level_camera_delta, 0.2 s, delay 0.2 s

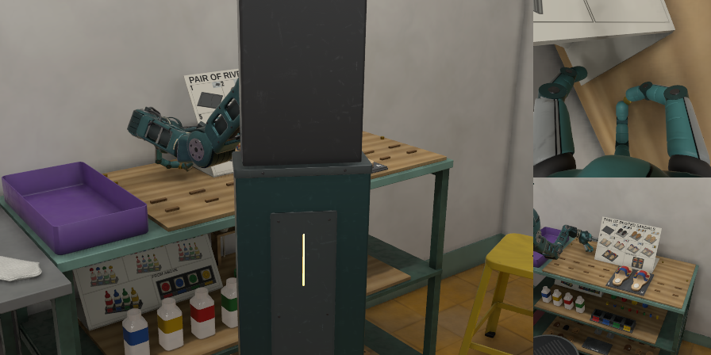R -245 600 1886, 21 86 47, -37 51 -77, 47, tips 0 -65 155, 13 8 138, -13 7 138. Base. Camera 636, 0 32 95, 100 1 0

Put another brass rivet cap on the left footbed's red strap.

R516496420500500499503t500491497i497498499m502499499 B500500500
